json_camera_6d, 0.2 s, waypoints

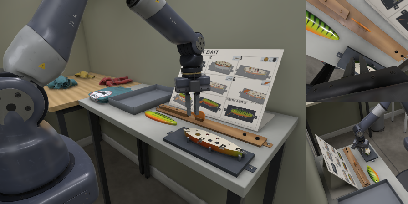R 138 34 638, 7 97 23, 100 -8 1, 16. Base. Camera 332, -6 -94 -33
{"arm": {"position": [0.138, 0.034, 0.638], "rotation": [-0.024, -0.229, 0.973, 0.997, -0.078, 0.006], "gripper": 0.016}, "base": [0.000, 0.000, 0.000]}

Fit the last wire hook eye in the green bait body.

{"arm": {"position": [0.113, 0.019, 0.682], "rotation": [0.169, -0.269, 0.948, 0.984, -0.007, -0.178], "gripper": 0.016}, "base": [0.000, 0.000, 0.000]}
